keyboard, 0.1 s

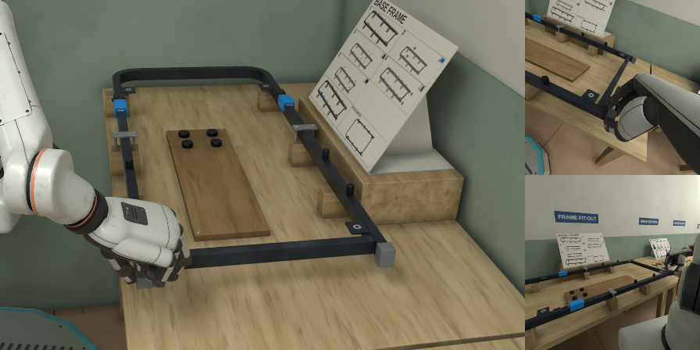R -152 680 977, -5 94 33, 96 -5 29, 20, tips 19 47 176, 35 89 178, 7 88 178, -14 61 80, -31 59 73. Base. Camera 764, 3 45 89, 100 -6 0

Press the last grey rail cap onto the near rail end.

> x12 thumb -2 -13 5 index 1 7 2 middle 0 7 3
